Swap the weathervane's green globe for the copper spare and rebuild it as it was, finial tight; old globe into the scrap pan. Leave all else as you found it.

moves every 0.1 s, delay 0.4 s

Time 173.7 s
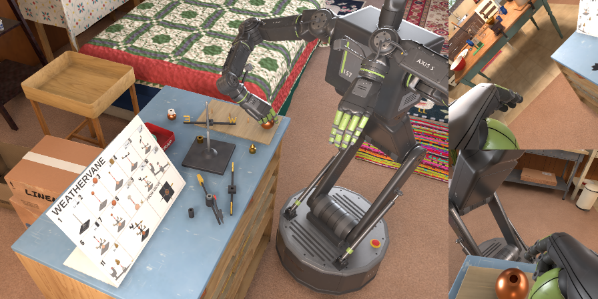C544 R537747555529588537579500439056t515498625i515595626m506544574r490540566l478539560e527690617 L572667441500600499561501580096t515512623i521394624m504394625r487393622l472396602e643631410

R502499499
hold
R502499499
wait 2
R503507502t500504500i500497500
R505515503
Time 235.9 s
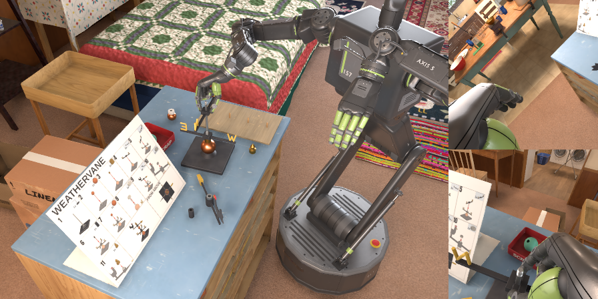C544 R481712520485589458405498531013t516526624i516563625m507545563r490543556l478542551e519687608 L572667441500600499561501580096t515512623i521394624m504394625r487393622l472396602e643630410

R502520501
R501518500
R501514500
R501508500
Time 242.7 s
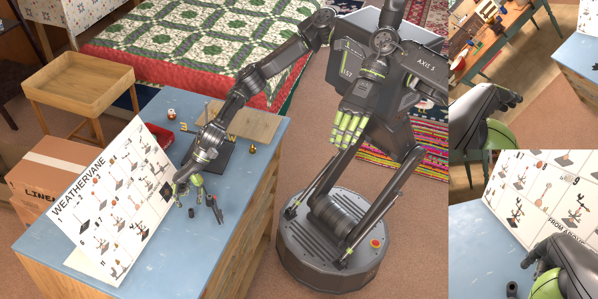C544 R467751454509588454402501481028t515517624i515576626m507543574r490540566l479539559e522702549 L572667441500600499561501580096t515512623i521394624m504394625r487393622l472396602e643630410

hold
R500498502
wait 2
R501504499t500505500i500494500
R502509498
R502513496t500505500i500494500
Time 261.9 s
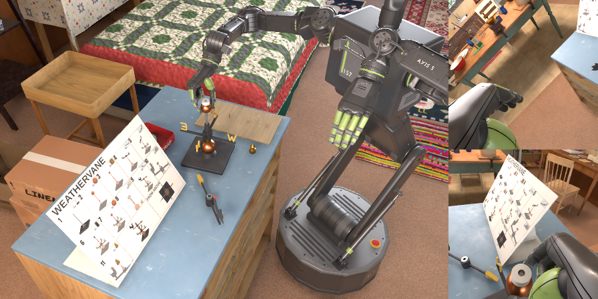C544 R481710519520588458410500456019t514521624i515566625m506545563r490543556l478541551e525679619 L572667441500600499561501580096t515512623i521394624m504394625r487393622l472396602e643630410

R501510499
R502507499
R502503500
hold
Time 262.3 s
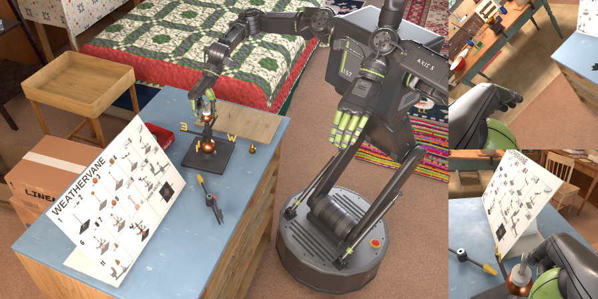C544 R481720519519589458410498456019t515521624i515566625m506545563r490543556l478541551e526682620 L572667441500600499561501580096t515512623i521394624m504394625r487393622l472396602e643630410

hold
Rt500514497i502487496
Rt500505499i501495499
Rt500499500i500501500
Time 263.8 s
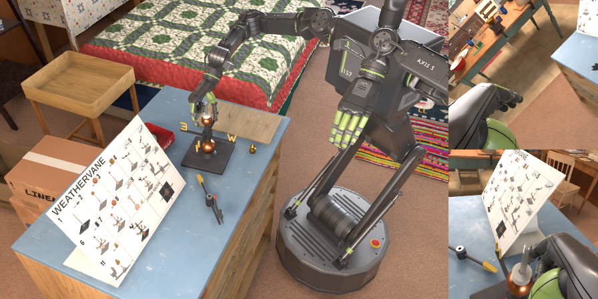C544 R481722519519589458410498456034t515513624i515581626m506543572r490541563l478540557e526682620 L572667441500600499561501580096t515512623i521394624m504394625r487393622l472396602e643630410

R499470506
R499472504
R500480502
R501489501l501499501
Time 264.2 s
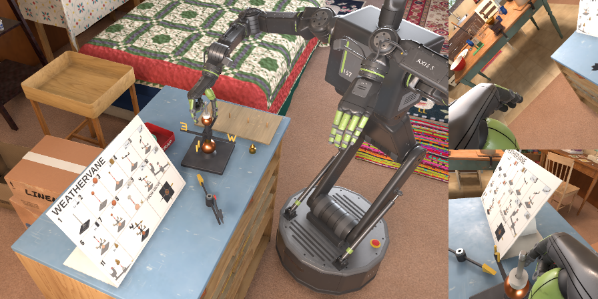C544 R480716521519589458410498456034t515513624i515581626m506543574r490541565l478540558e526680621 L572667441500600499561501580096t515512623i521394624m504394625r487393622l472396602e643630410

hold
hold
hold
R501499500t500499500i501501500m500500501
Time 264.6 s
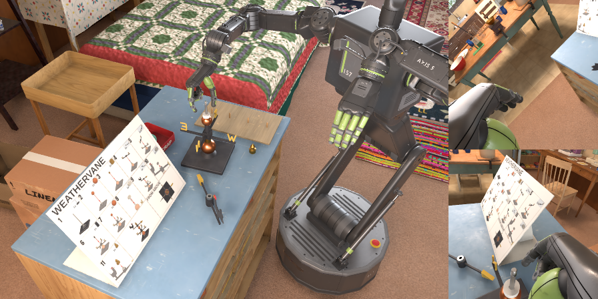C544 R480708522519589458410498456034t515513624i515581626m506543574r490541566l478540559e526678621 L572667441500600499561501580096t515512623i521394624m504394625r487393622l472396602e643630410

Rt500494501i502507501m499501512
Rt500485501i505516501m498512533
Rt500479499i506519500m499542547
Rt500481498i507518498m501556538
Rm502547518
Rm502529503
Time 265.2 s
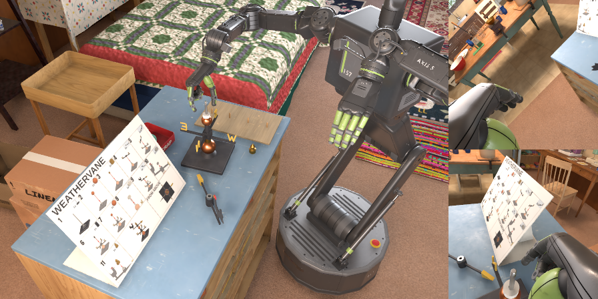C544 R480708522519589458410498456044t515507625i517588627m506544587r490541566l479539560e526678621 L572667441500600499561501580096t515512623i521394624m504394625r487393622l472396602e643630410

hold
Rm500506500
hold
hold
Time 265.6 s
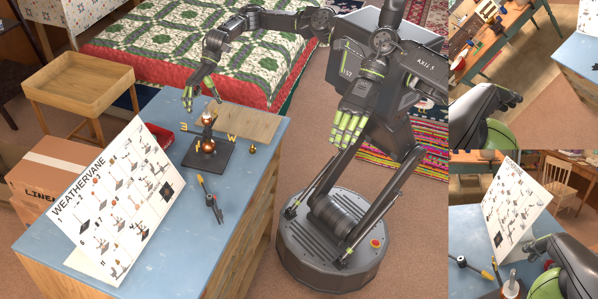C544 R480708522519589458410498456096t515489623i523604625m506600625r490541566l479539560e526678621 L572667441500600499561501580096t515512623i521394624m504394625r487393622l472396602e643630410

R501500491502502501500t500516501i500488500m500488500
R501501481504504502500
R501502469507507503500t500514501i500489500m500488500
R500503459509509503500t500511500i500489500m500488500
R500506448510511503500t500506500i500494500m500488500
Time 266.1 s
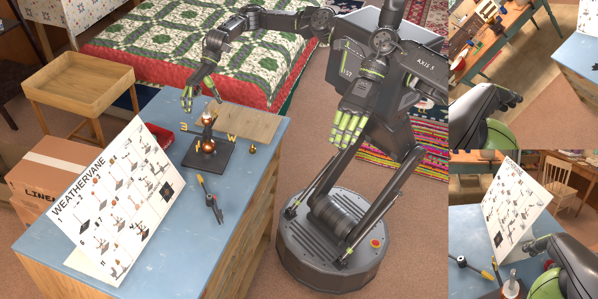C544 R479708522519589458410498456096t515488623i524604625m506606625r490541566l479539560e525679620 L572667441500600499561501580096t515512623i521394624m504394625r487393622l472396602e643630410

R501511443512512504500t500506500i500495500m500490500e479511424
R503518443512511504500t500504500i500496500
R505525446511509503500i500498500m500499500
R507535452509506502500t500508499i500495500m500497499r500500498l500501498
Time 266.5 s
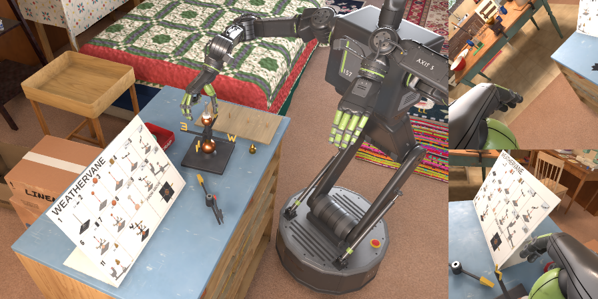C544 R478710508512593466406499466066t515507625i523588626m506589625r490541566l479539560e516686599 L572667441500600499561501580096t515512623i521394624m504394625r487393622l472396602e643630410

R508541458507504502500t500502500i500499500m500498500r500499500l500501500
R509546465505503501500t500508499i500495500m500495499r500500498l500500499
R510548470504501501500t500497500i501500500m500501500r500500501l500500501
R510545476503500501500i501500500e513513471
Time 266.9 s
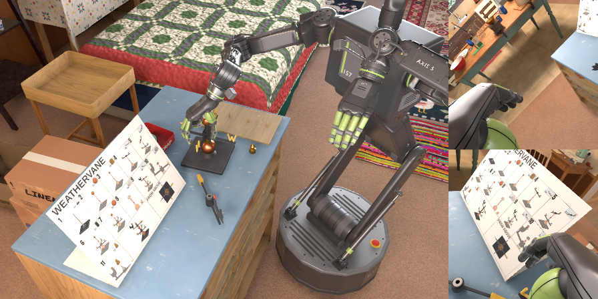C544 R478717487504598480402500479056t515512625i523583625m506582625r490541566l479539560e512689576 L572667441500600499560501580096t515512623i521394624m504394625r487393622l472396602e643630410

R509538480503500501500i500502500l500500501
R506528485
R505519490501500500500
R502509496
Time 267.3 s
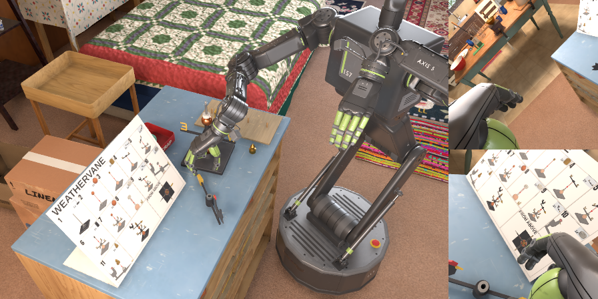C544 R481738470502599489401500483048t515516624i524580625m506580625r490540565l479539559e517697554 L572667441500600499561501580096t515512623i521394624m504394625r487393622l472396602e643630410

hold
hold
hold
hold
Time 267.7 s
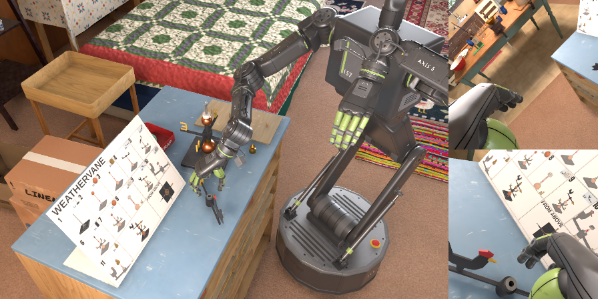C544 R483749464502600492401500483053t515513624i524581625m506581625r490540566l479539560e520699548 L572667441500600499561501580096t515512623i521394624m504394625r487393622l472396602e643630410

hold
R500500502
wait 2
R500498501
hold
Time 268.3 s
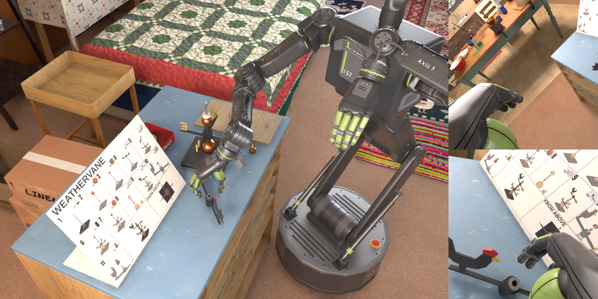C544 R483750464501600492401500483054t515513624i524581625m506581625r490540566l479539560e520699548 L572667441500600500561501580096t515512623i521394624m504394625r487393622l472396602e643630410

R500500501t500506500i500495500m500496500
R500505501
R500510501i500495500m500496500
R500514501t500504500i500495500m500496500
R500515501t500503500i500495500m500496500
R500514501t500503500i500495500m500496500
R500511501t500503500i500495500m500496500
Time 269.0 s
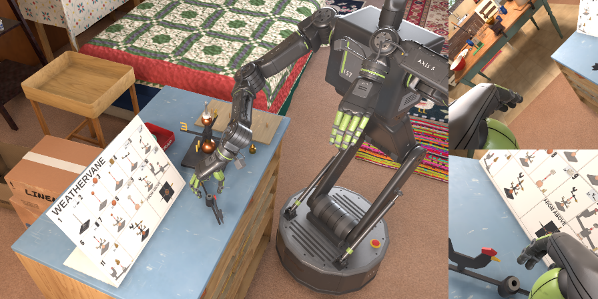C544 R483751464501600492401500483047t515517624i524578626m506579625r490540566l479539560e521700548 L572667441500600500561501580096t515512623i521394624m504394625r487393622l472396602e643630410

R501506501t500503500i500495500m500496500
Rt500504500i500495500m500496500
R500499501t500504500i500495500m500496500
Rt500504500i500495500m500496500
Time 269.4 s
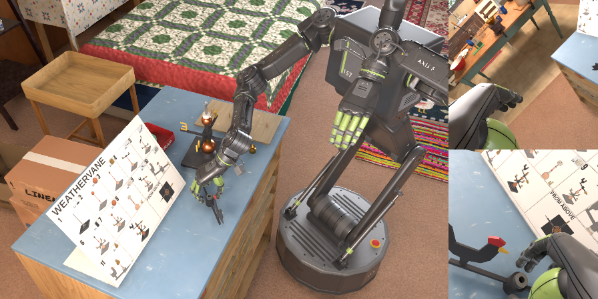C544 R482758464502600492401500483037t515521624i524572626m506574625r490540566l479539560e523703547 L572667441500600500561501580096t515512623i521394624m504394625r487393622l472396602e643630410

Rt500504500i500494500m500496500
Rt500504500i500494500m500496500
Rt500499500i500499500m500496501
Rm500496500
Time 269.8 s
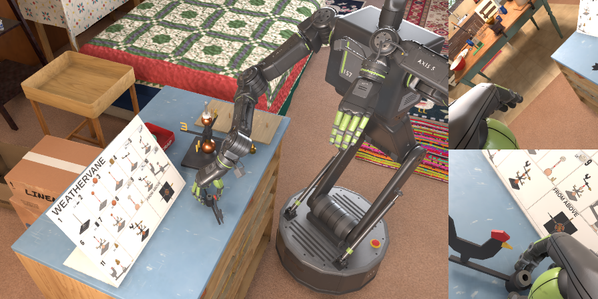C544 R482759464501600492401500483027t515525624i524566626m506569625r490540566l479539560e523703547 L572667441500600499561501580096t515512623i521394624m504394625r487393622l472396602e643630410

Rm500495500
Rt500505499i499495499m500498499
Rt500511498i499492498m500496498r500500498l500500498
Rt501517496i499490497m500494497r500500497l501500497
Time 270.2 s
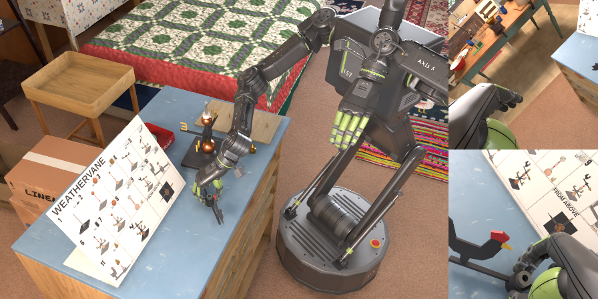C544 R482759464501600492401500483023t515526625i524563626m506564625r490540566l479539560e523703547 L572667441500600500561501580096t515512623i521394624m504394625r487393622l472396602e643630410

hold
Rt501516496m499493497r500500497l501501497
R501497501r500500497
R500490501l500500498
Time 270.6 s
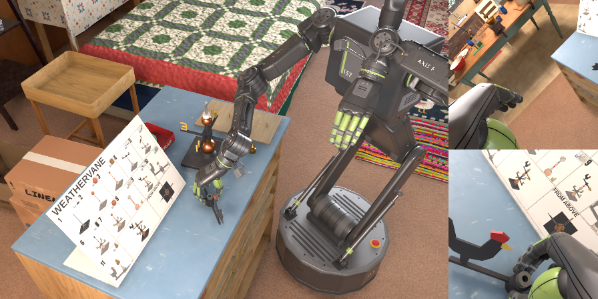C544 R482759464501600492401500483020t515527624i524561626m507562625r490540565l479539558e523703547 L572667441500600500561501580096t515512623i521394624m504394625r487393622l472396602e643630410

R499480502r500500497l500500498
R497467504499499500500t502518495i498490497m500492497l500500498e489486506
R494459508500497500500t502520494i498489496m500491496r500500497l500501498
R488456515500494501500t502522493i497488496m500490496r500501497l500501498
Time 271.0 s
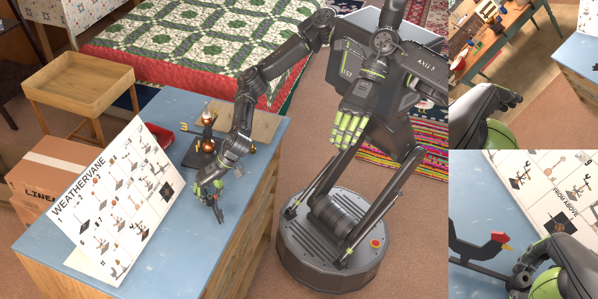C544 R482758464502600492401500483019t515527624i524561626m506562625r490540561l479540555e523703547 L572667441500600500561501580096t515512623i521394624m504394625r487393622l472396602e643630410

R483458520500491500500l500501498
R480460523500490500500
R479460523500490500500r499501499l500501499
R480461524500490500500
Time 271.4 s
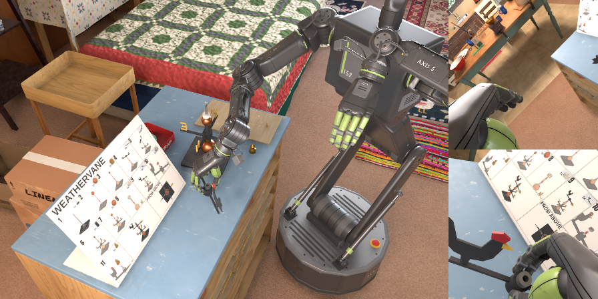C544 R480743467501600492402500479019t515528624i524561625m506562625r491540558l479541553e518697552 L572667441500600500561501580096t515512623i521394624m504394625r487393622l472396602e643630410

R480460524499490500500e489479524
R482461526499489501500t503521493r500502499e491480526
R485461528500488501500e493481525
R490463531500486500500e495483528
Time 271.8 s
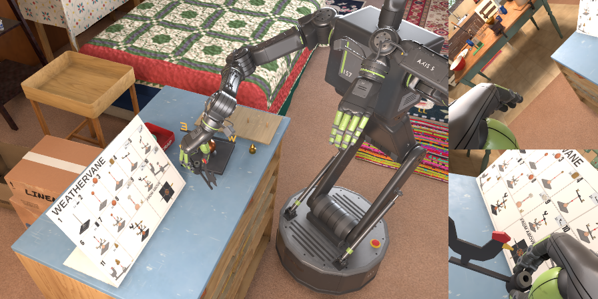C544 R471727477503600492406500465019t515528624i524561626m506562625r490542556l478542551e512689563 L572667441500600500561501580096t515512623i521394624m504394625r487393622l472396602e643630410

R495464533500484500500
R501469536500483500500
R506471538500482500500
R512476538500481500500
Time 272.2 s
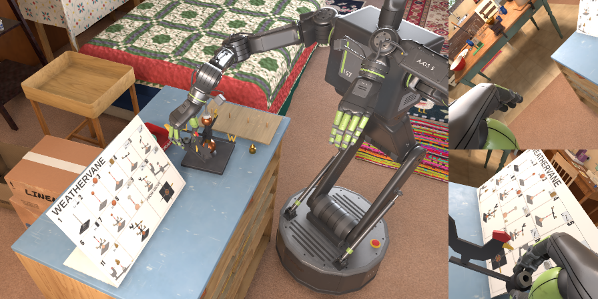C544 R465713487504600493413500451019t515528624i524561626m506562625r490543556l478542551e510683572 L572667441500600499561501580096t515512623i521394624m504394625r487393622l472396602e643630410

R515478538500481501500
R517482535500483500500
R516484532500484500500
R513488525501487500500
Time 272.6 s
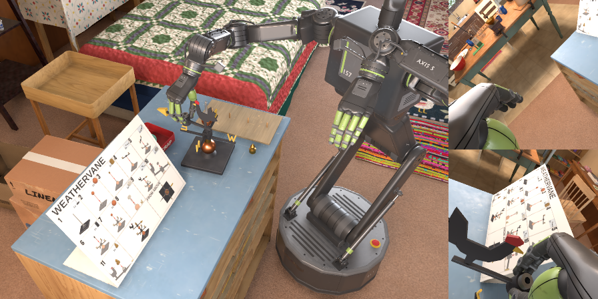C544 R467700504506600494431500428017t516529624i523559625m506563625r490543556l478542551e510677590 L572667441500600499561501580096t515512623i521394624m504394625r487393622l472396602e643630410

R509491517501491500500t500520494i499491497m500489495
R505495508
hold
R502498500
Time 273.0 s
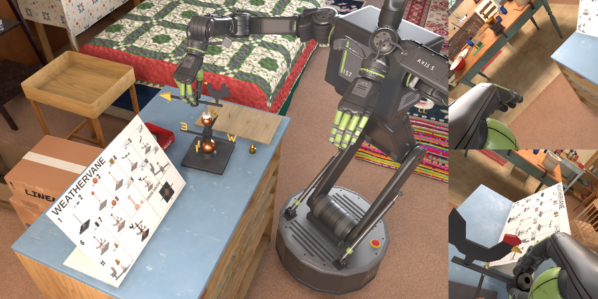C544 R473694516507600495448499414017t516529624i523559625m506563625r490543556l478542551e513675601 L572667441500600499561501580096t515512623i521394624m504394625r487393622l472396602e643630410

hold
hold
hold
R502498500
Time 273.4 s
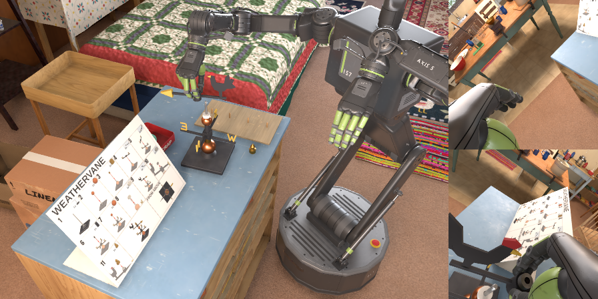C544 R475693519507600496453500412017t515528624i524558625m507563625r490543556l478542551e515674604 L572667441500600499561501580096t515512623i521394624m504394625r487393622l472396602e643630410

hold
R502498499
hold
R502497500
hold
R505497500
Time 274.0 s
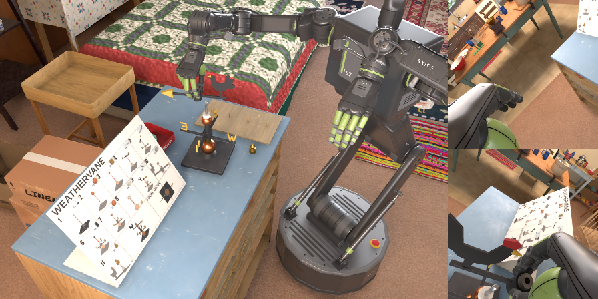C544 R475693519508600496453500412017t515528624i524558625m507563625r490543556l478542551e515674604 L572667441500600499561501580096t515512623i521394624m504394625r487393622l472396602e643630410

R510497500501501502500
R513498499501502504500
R515498499502503505500
R514498499502503504500
R511499499501502503500
R508501500501501502500
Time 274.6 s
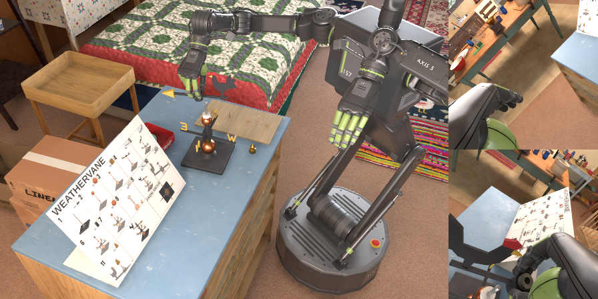C544 R477693519507600496452500412017t515528624i524558625m507563625r490543556l478542551e515674605 L572667441500600499561501580096t515512623i521394624m504394625r487393622l472396602e643630410

R504501500
R502502500
R501502500
R502503500
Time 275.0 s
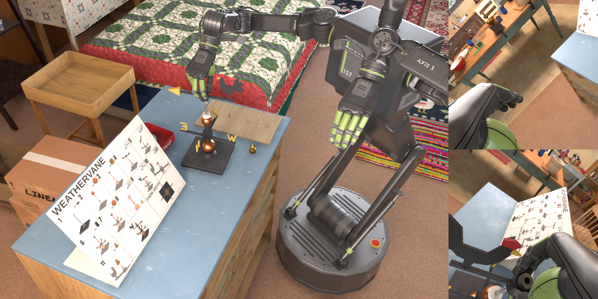C544 R482693519500600499449499414017t515528624i524558625m507563625r490543556l478542551e516674607 L572667441500600499561501580096t515512623i521394624m504394625r487393622l472396602e643630410

R502503500
R501502500t502521493i498493497m499488494
hold
hold
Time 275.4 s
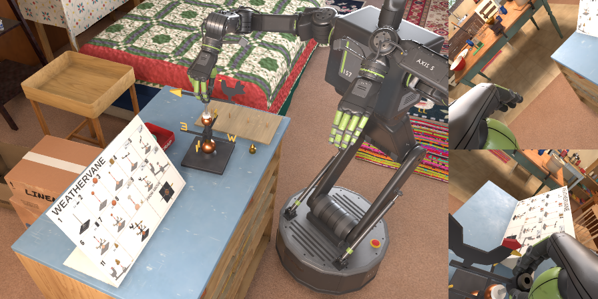C544 R482695519500600499449499414017t515528624i524558625m507563625r490543556l478542551e516675607 L572667441500600499561501580096t515512623i521394624m504394625r487393622l472396602e643630410

R502498500
hold
R501501500
R501506501
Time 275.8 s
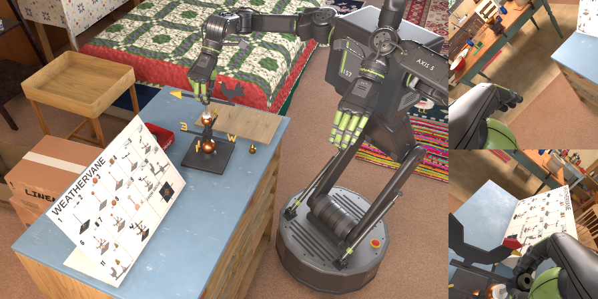C544 R482696519500600499449499414017t516528624i523559625m507563625r490543556l478542551e516675607 L572667441500600499561501580096t515512623i521394624m504394625r487393622l472396602e643630410

R501510501
R501512500
R501510500e501500502
R501507500
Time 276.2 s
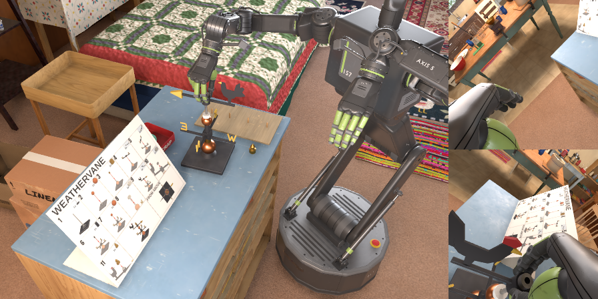C544 R482697519500600499449499414017t516529624i523559625m507563625r490543556l478542551e516675608 L572667441500600499561501580096t515512623i521394624m504394625r487393622l472396602e643630410

R501502500t500520494i499492498
hold
hold
hold
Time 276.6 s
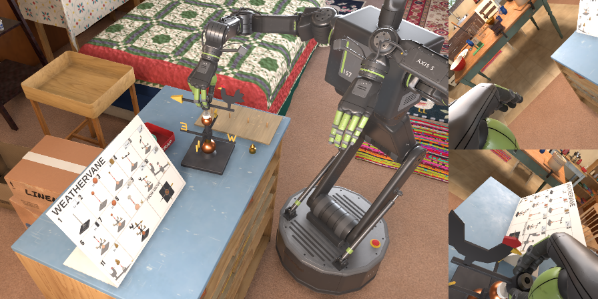C544 R482703519500600499449499414017t516529624i523559625m507563625r490543556l478542551e517676609 L572667441500600499561501580096t515512623i521394624m504394625r487393622l472396602e643630410

hold
R502500501
R502503500
R501504500
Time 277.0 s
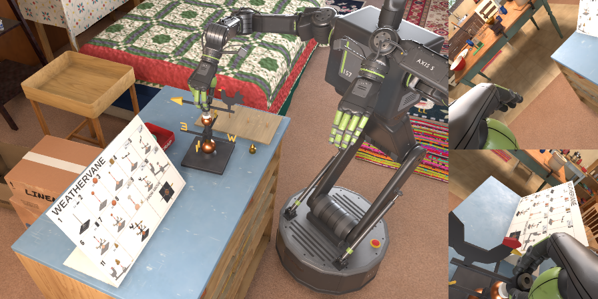C544 R482703519500600499449499414017t516528624i524559625m507563625r490543556l478542551e517676609 L572667441500600499561501580096t515512623i521394624m504394625r487393622l472396602e643630410

R501504500
R501503501
R502502501
R502501500
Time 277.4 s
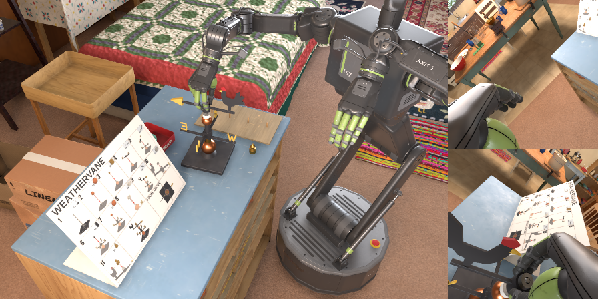C544 R482705519500600499449499414017t516528624i524559625m507563625r490543556l478542551e517677609 L572667441500600499561501580096t515512623i521394624m504394625r487393622l472396602e643630410

R501502500
R501501500
R501500500
hold
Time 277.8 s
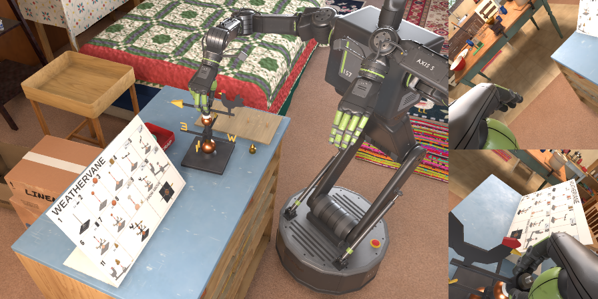C544 R482707519500600499449499414017t516529624i524559625m507563625r490543556l478542551e518677610 L572667441500600499561501580096t515512623i521394624m504394625r487393622l472396602e643630410

R502499500
hold
hold
R501499501
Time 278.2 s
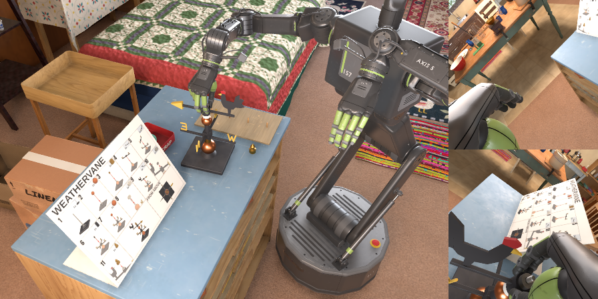C544 R482708519500600499449499414017t516529624i524559625m507563625r490543556l478542551e518678610 L572667441500600499561501580096t515512623i521394624m504394625r487393622l472396602e643630410

R501500501t500516495i499495498m499491496
Rt500505499i500498500m500497499
R501499500t500499500i500501500m500501500
Rt500496500i500503500m500503500
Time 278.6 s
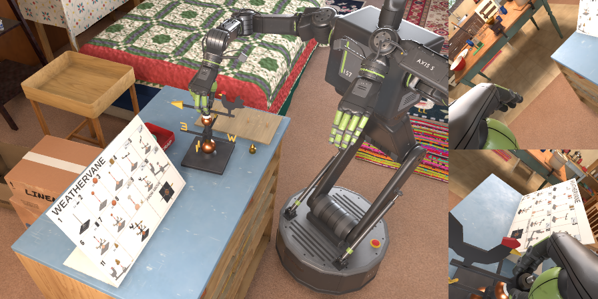C544 R482708519500600499449499414017t515529624i524559625m507563625r490543556l478542551e518677610 L572667441500600499561501580096t515512623i521394624m504394625r487393622l472396602e643630410

Rt500495500i500505500m500505500
Rt500484499i500521499m500517499r500498504l501498503
Rt500487500m500515500l500499503
Rt500491500i500514500m500510500r500498507l501498505
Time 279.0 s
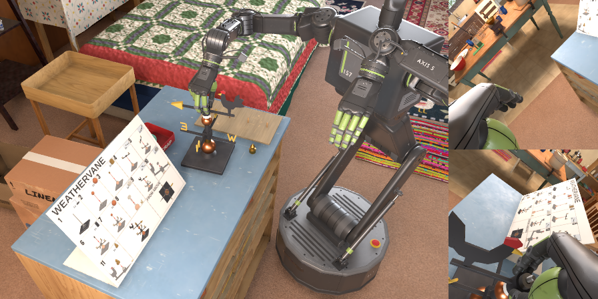C544 R482708519500600499449499414020t515527624i524560626m507564626r490543556l478542551e518678610 L572667441500600499561501580096t515512623i521394624m504394625r487393622l472396602e643630410

Rr500500504l500499503
Rr500500502
R501497500r500500502l500500502
R501490501
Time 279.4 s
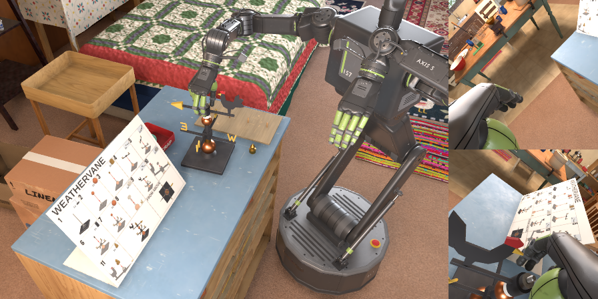C544 R482708519500600499449499414052t515513624i524580625m506580625r490541560l478541554e518678610 L572667441500600499561501580096t515512623i521394624m504394625r487393622l472396602e643630410

R502481502r500500502
R503473506500498500500r500500502l500500502
R504469514500496500500
R506473526500492500500
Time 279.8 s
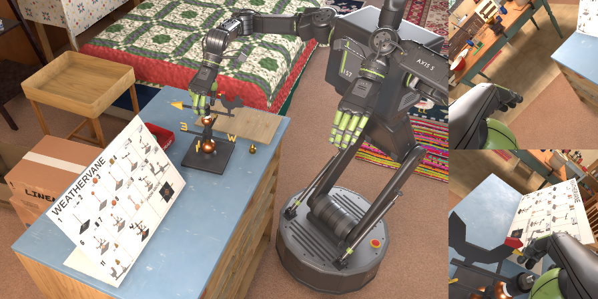C544 R482707519500600499449499414052t515513624i524580626m506580625r490541563l478540557e518677610 L572667441500600499561501580096t515512623i521394624m504394625r487393622l472396602e643630410

R510481534500488501500r500499501l501499501
R516496533501488500500
R521509525501490500500
R526526512500492500500
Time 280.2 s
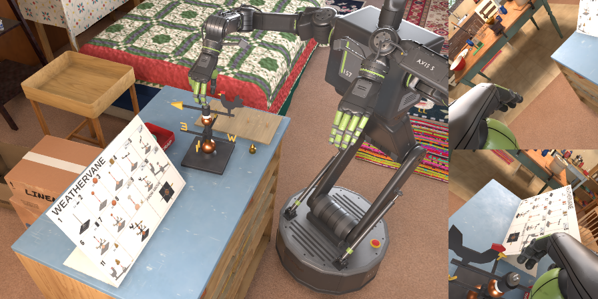C544 R483695525500600499454499411052t515513624i524580626m506580625r490541565l478540559e519673613 L572667441500600499561501580096t515512623i521394624m504394625r487393622l472396602e643630410

R530539502500494500500
R532548494500496499500
R532551490500497499500
R532552489500498500500
